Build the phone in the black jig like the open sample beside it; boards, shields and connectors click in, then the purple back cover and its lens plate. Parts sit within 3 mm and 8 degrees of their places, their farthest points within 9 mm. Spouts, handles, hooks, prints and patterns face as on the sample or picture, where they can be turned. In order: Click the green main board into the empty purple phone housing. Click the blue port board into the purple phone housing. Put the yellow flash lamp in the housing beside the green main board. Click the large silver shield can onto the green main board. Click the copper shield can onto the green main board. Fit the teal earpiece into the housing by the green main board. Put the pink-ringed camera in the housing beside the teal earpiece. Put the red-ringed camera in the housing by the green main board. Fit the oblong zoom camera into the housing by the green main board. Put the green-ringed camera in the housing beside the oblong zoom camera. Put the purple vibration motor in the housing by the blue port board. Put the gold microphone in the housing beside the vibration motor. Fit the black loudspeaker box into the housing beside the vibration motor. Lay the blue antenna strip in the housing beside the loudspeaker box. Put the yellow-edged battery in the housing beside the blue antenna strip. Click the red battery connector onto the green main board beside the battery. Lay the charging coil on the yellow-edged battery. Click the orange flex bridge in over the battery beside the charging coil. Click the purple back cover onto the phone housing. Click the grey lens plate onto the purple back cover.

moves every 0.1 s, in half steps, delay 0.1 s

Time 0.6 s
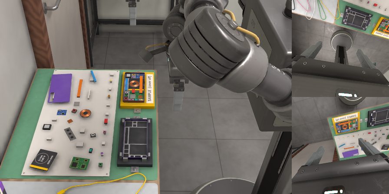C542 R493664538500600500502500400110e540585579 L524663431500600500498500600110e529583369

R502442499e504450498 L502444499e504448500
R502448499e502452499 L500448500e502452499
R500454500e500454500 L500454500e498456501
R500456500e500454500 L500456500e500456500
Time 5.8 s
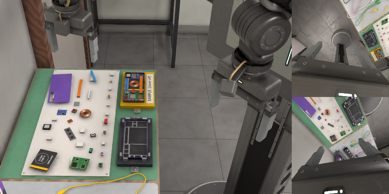C542 R456647450500600500596500471110e467561508 L550633376500600500437500577110e592553331

R484568545500406500500e477556540
R484568545500406500500
R483568546500406500500e482560540
R484568545500408500500
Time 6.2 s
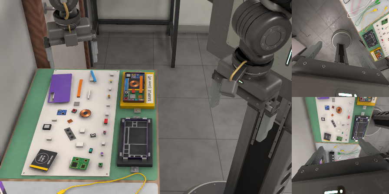C542 R453661459500600500594500535110e463571516 L550633376500600500436500577110e592553331

R484568545500408500500
R483566544499408503500e492556537
R485562543499414503500e495552536
R486556540500420500500e497552535
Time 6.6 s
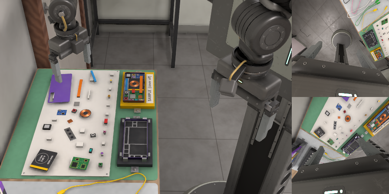C542 R450675468500600500554500584110e460582523 L550633376500600500437500577110e592553331

R489546532500434500500e498546528
R492536524500450500500
R496522515501468502500
R499510507500482500500
